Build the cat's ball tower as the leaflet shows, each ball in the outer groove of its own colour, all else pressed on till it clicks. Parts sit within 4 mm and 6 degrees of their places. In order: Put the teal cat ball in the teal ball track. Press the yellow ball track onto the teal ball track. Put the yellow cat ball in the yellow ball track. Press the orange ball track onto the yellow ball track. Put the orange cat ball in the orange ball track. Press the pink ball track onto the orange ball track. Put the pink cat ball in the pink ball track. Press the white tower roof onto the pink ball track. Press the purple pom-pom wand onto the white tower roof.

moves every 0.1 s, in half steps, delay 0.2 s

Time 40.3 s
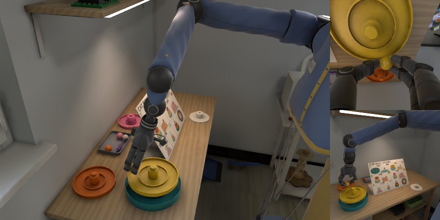C530 R471670443470595494478487403024t500476676i515523678m485523678e527544543

R502530499
R504520499
R501510497
hold
hold
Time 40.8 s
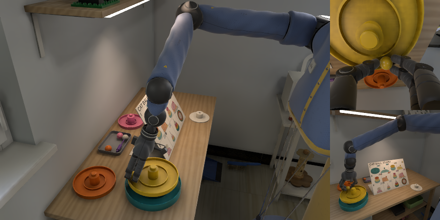C530 R471679443470595494478487403024t500476676i515523678m485523678e526550541

R502496499
Rt500506499i500496499m500495499
Rt500502500i500499500m500498500
R501498497t500499500i500501500m500501500
Rt500498500i500502500m500502500
Rt500497500i500503500m500503500
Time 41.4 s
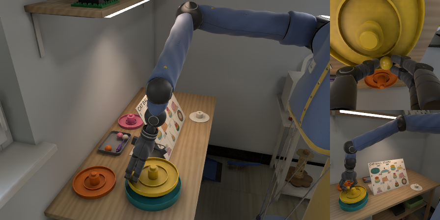C530 R471679443469595494478486403025t500476677i515524678m485523678e526550541

Rt500496500i500504500m500504500
Rt500488500i500512500m500512500
Rt500487500i500513500m500513500
hold
hold
